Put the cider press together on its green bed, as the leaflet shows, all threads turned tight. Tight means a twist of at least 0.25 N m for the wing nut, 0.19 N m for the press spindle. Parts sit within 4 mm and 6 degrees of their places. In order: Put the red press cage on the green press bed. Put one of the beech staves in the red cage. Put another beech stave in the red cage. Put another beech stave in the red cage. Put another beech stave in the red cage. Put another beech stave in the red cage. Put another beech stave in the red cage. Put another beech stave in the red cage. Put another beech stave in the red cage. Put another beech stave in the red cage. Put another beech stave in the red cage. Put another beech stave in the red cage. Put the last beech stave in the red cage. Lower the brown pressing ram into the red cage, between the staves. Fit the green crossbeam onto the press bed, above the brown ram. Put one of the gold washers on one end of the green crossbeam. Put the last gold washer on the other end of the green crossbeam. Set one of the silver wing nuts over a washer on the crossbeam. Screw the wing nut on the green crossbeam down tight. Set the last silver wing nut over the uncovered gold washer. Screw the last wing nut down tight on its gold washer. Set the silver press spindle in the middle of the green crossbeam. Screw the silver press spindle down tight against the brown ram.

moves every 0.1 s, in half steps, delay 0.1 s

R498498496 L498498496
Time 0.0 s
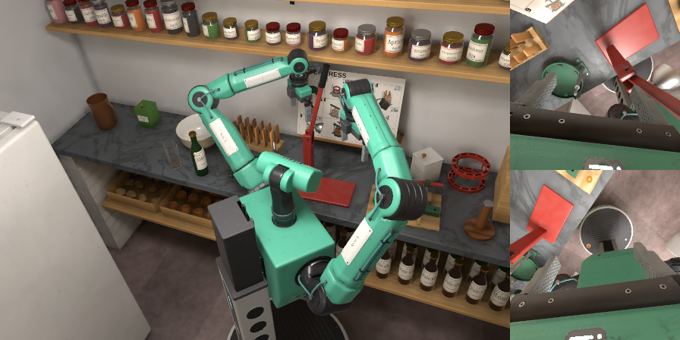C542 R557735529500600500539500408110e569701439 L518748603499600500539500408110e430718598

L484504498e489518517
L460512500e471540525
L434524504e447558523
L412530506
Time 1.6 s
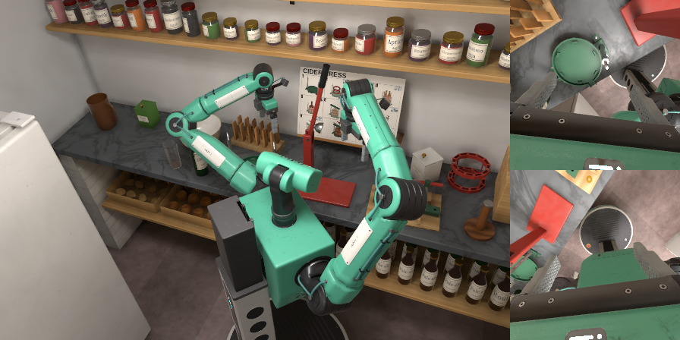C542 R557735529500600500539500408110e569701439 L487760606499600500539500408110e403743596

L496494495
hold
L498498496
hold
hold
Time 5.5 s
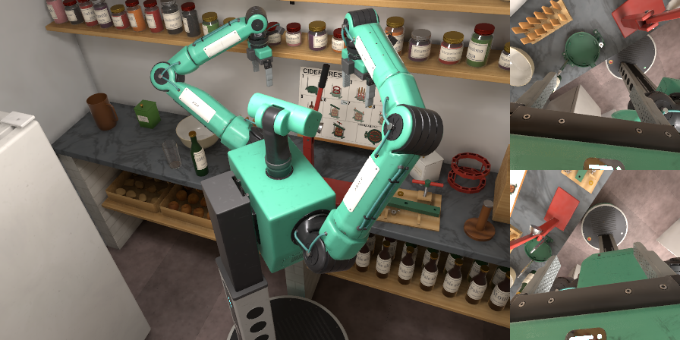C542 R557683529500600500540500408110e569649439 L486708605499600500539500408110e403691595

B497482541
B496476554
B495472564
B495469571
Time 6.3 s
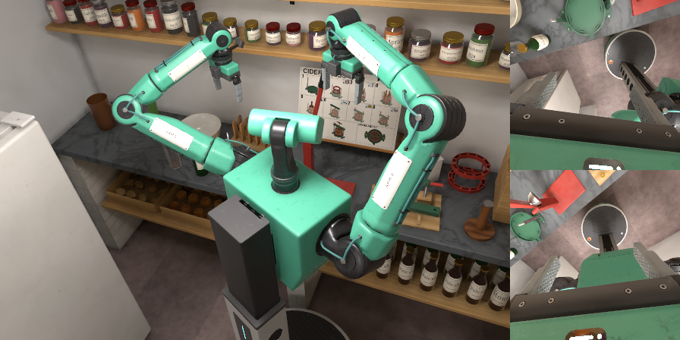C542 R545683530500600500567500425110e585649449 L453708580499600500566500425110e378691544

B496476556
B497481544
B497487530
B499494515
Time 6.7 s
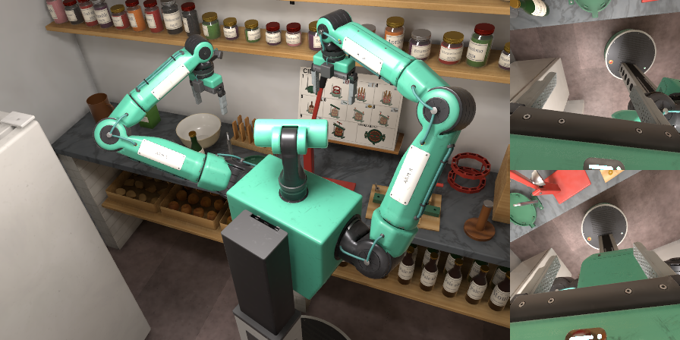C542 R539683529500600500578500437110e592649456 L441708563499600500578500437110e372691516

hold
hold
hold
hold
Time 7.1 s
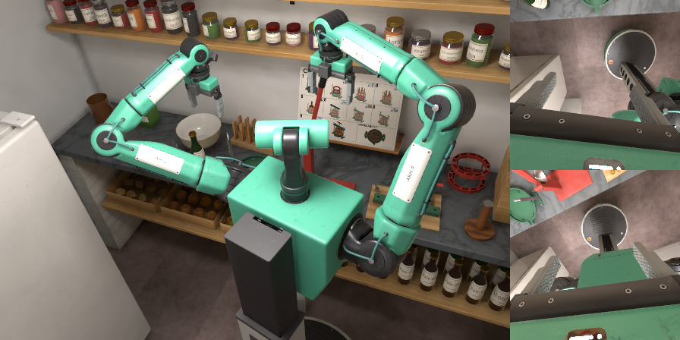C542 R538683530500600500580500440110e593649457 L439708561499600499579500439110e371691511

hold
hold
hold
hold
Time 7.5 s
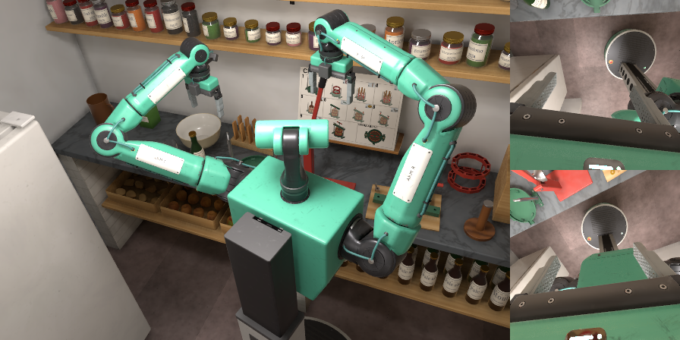C542 R538683529500600500580500440110e593649457 L439708561499600500579500439110e371691511

R519516502500506500500 L490522503501500498500
R539534505500510500460 L481546508502500497500e480536490
R564554511500516500460 L469572514502502494500e472558481
R581568516500522500460 L461588518503502492500e469574478
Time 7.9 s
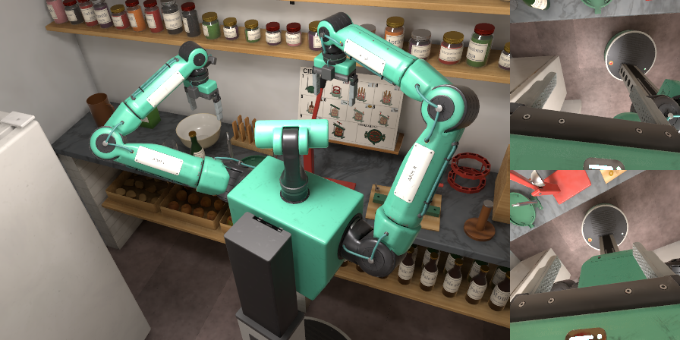C542 R542686530500600500577500437097e596650457 L437713562501600500579500439110e369695511

R591580519500526500468 L455598519504502491500
R594584522501528498500e552524492 L453598519506502492500
R597586521501526498500e548526494 L451598518507502490500
R597584519500526500500e545528497 L455596519506502489500
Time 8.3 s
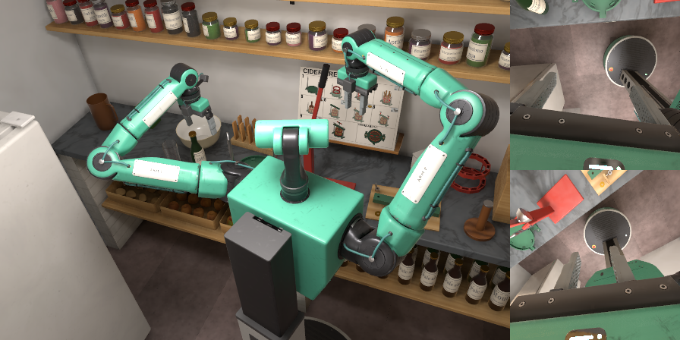C542 R560702535500600500565500424044e607654455 L428733567507600502578496438110e363712505

R597584519500526500500e544530501 L471588525507502488500
R597584521500528500500e542532504 L494576534508504486500
R597586524501528498500e540532508 L532552547508504486500
R596586523501526498500e538534509 L563528559508502486500
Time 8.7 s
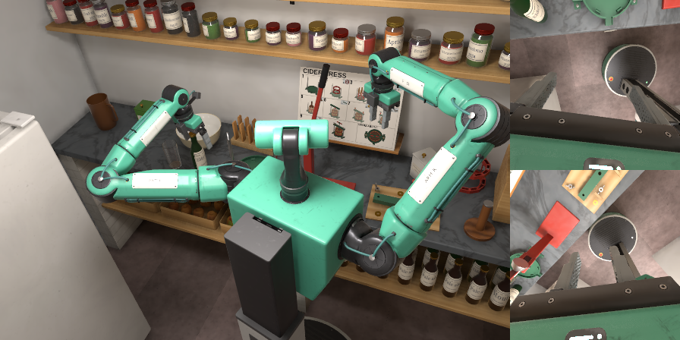C542 R580720540500600500549500413044e617661455 L423752573517598506576491435110e360725498

R596584523501526498500e537534511 L585508563507502488500
R597584521500526500500e535536514 L595496560506502489500
R597584521500526500500e542546517 L600488557504502491500
R595584520501528498500e553564520 L601486555503502492500
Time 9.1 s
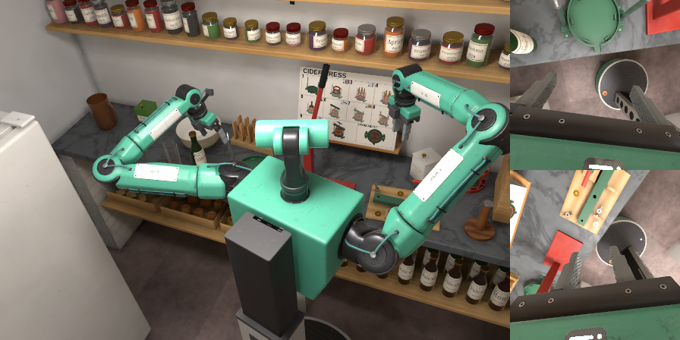C542 R601739545500600500531500405044e625668457 L439755586526596510573487433110e361726516

R597584521501528498500e560580521 L601484555502502494500
R597584521501526498500e553578520 L603482554502502494500
R596586523501526498500e548582519 L601482552502500494500
R594584522501526498500e540578520 L598482553504500495500
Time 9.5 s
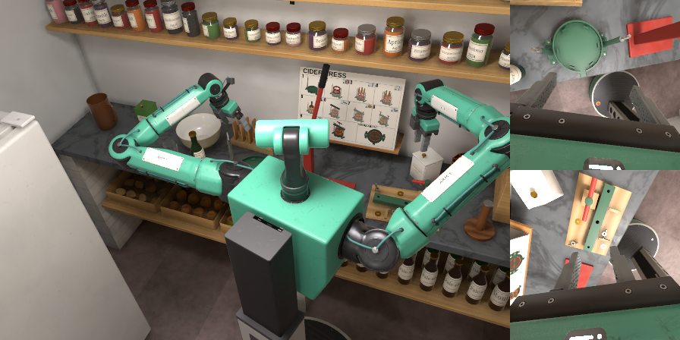C542 R621757550500600499512499401044e636683461 L460752597530595510572484432110e368728544

R594584522501528498500 L598482553504502495500
R594584522501526498500e525572527 L599480551502502494500
R594584522501526498500e525582527 L597482551502500494500
R596584523502526501500e517578531 L593482549
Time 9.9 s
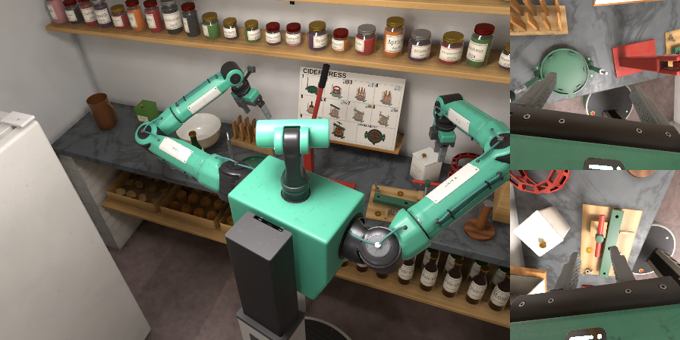C542 R641775556500600499492499400044e643699465 L481749609534593511571483431110e384737571

R596584523502528501500 L575486537502500497500
R594584522501526498500 L553488526
R588578520501524498500 L524492511
R581570519501524498500 L507494500
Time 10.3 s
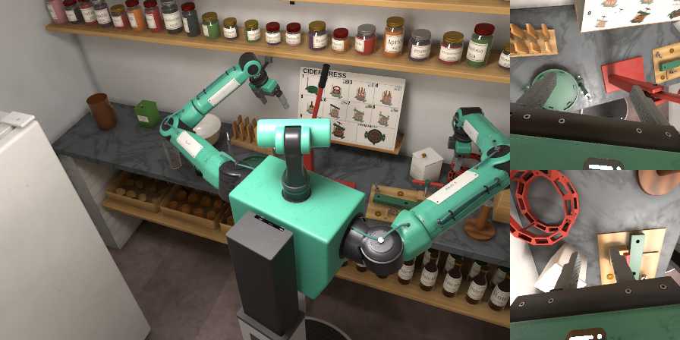C542 R662793561499600499473499404044e646714472 L498746618536593512571482432110e401742586

R562554515501518498500
R543538510501512498500
R521518506
R506504502501502498500
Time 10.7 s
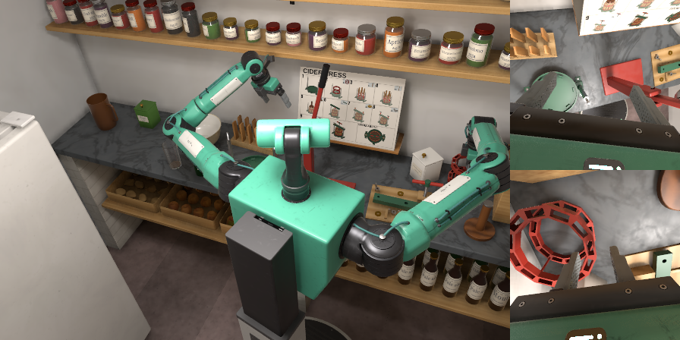C542 R676806564499600499460499408044e644726480 L499745618536592513571482431110e402743586

hold
hold
hold
hold
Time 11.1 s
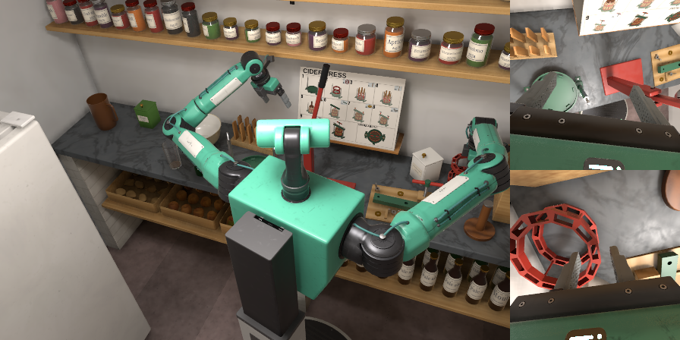C542 R676807565500600500459500409044e644727481 L499745618536592513570482431110e402743586

R501498496 L501500498
R499496494
hold
hold
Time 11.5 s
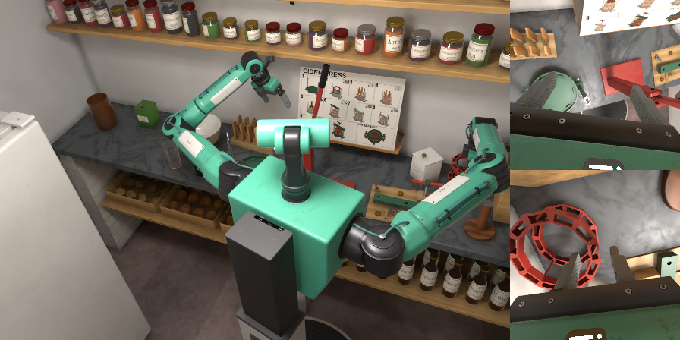C542 R676806564500600500459500409044e644727480 L499746618536592513570482431110e402743586

hold
R493492502500516500500
R487488510500536500500
R481488518501552498500
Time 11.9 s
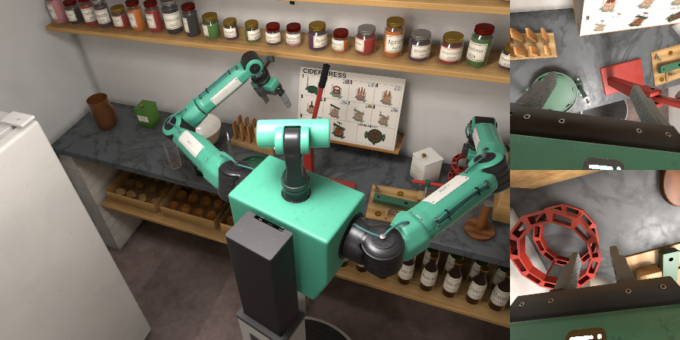C542 R676805565500600500453500412044e644727480 L499746618536592513570482431110e402743586

R479496521503560500500e488510519
R482502517501554498500e490518520
R488506509500540500500e488512519
R493502502500522500500e491506515
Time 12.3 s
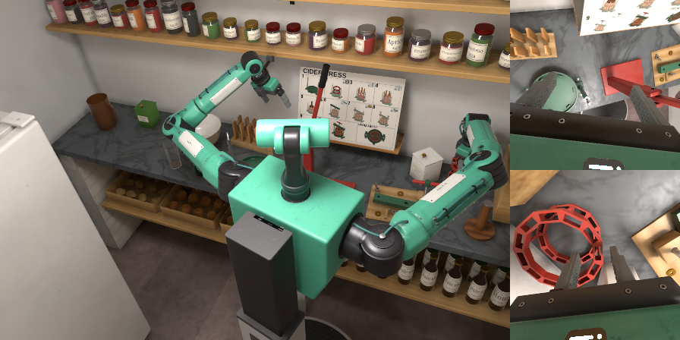C542 R672805569500600500423500437044e642727483 L499746618536592513570482431110e402743586

hold
R498498496500500500500
hold
hold
hold
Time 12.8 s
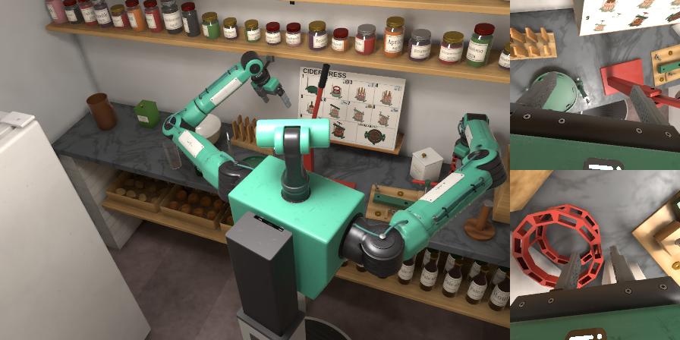C542 R671806570500600500419500441044e641727484 L499746618536592513570482431110e402743586

R498514496
R496530495
R496534495
R498526496
R498514496
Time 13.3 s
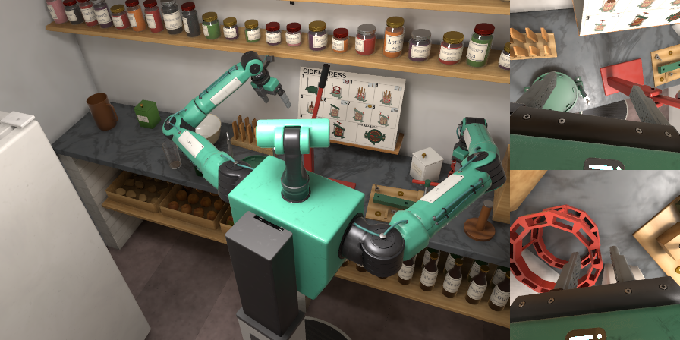C542 R671810570500600500419500441044e641730485 L499746618536592513570482431110e402743586

R501504496
hold
R501498496501500498460
R500498497500500500460
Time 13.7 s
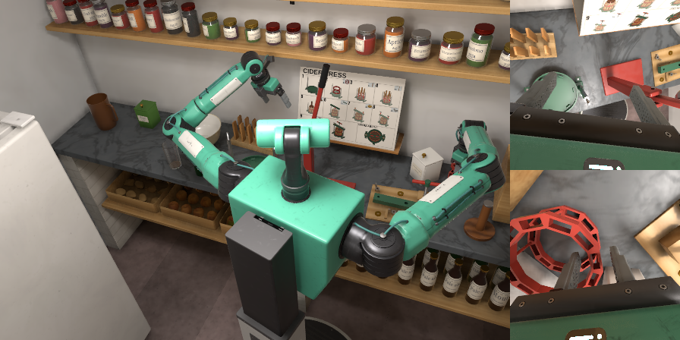C542 R671813570500600500419500441044e641731485 L499746618536592513570482431110e402743586

R500498497500500500464
hold
hold
hold
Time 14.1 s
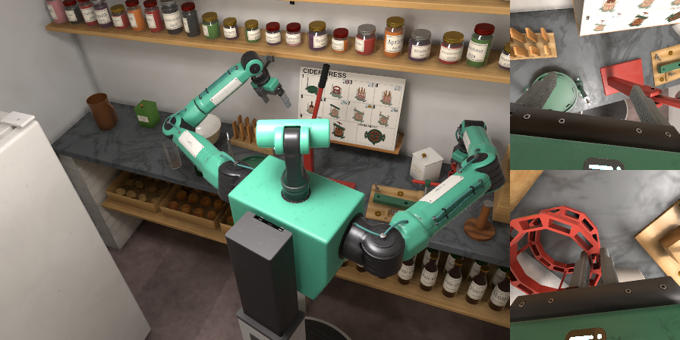C542 R671813570501600500419500441015e641731485 L499746618536592513570482431110e402743586

R500472497
R498444493500504500500
R483416479500514500500
R462406458500522500500
R443402439500524500500
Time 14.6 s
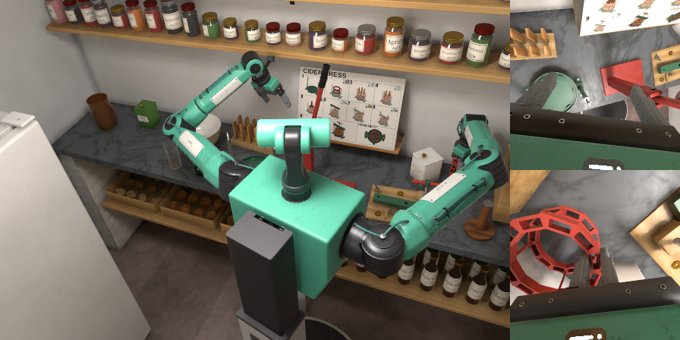C542 R669804568500600499417499445015e642725482 L499746619536592513570482431110e402743586

R433406423501524498500e520414417
R426414416500520500500e521434413
R425418414502518501500e521452410
R423422413502516501500
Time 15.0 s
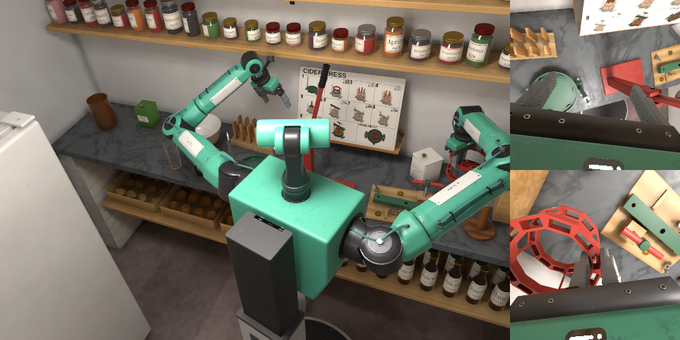C542 R656785554500600499409500460015e647707464 L499746618536592513570482431110e402743586

R421424412501516498500
R420426411501516498500
R420426411500516500500e496456424
R420428411500514500500e490458427
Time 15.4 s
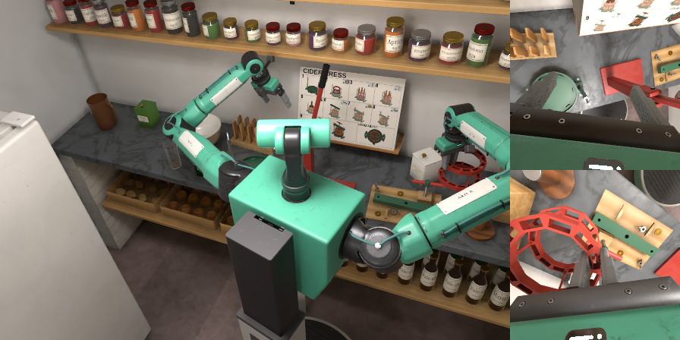C542 R640770537501600500404501471015e649698445 L499746618536592513570482431110e402743586

R418428410500514500500e488462427
R418430410501514498500e486468429
R420430411501514498500e484470432
R421434412500516500500e482474438
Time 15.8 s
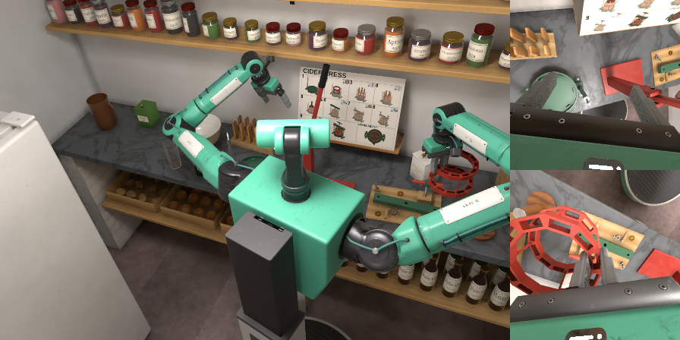C542 R622756519501600501402501481015e646690429 L499746618536592513570482431110e402743587

R426440418497514500500e483476447
R443454436498512499500e485480461
R461466455498508499500e489486474
R478482476500504500500e494492488
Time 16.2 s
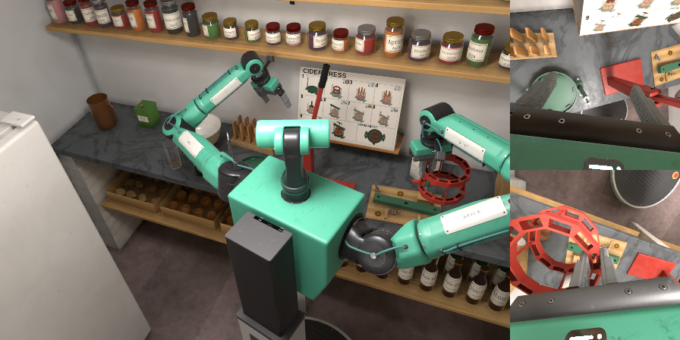C542 R608744503501600500400501491015e643685417 L499745618536592513570482431110e402743587

hold
hold
R500496497
hold
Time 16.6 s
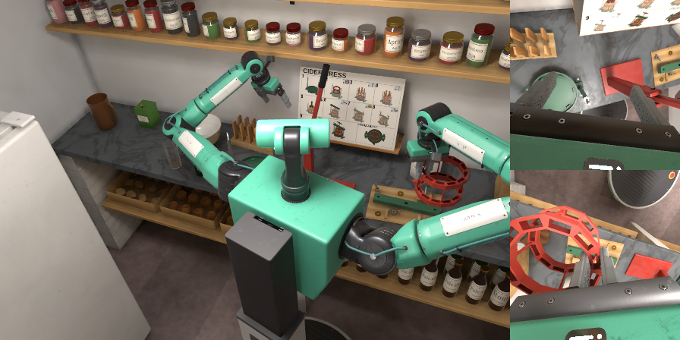C542 R605743500500600500400500493015e642684415 L499746618536592513570482431110e402743587

hold
hold
R500496497500500497500
hold
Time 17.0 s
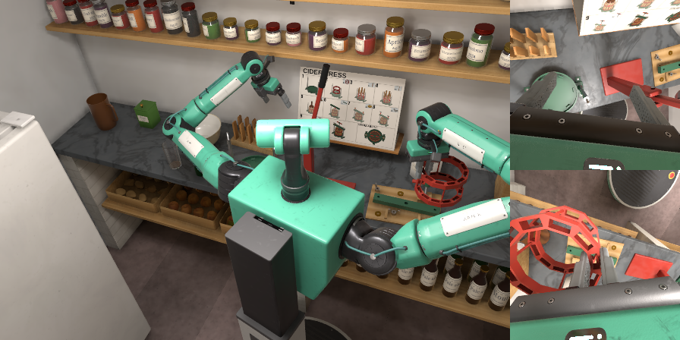C542 R605742500500600500400500493015e642684415 L499746618536592513570482431110e402742587

hold
B499503501
B497510503
B494521505
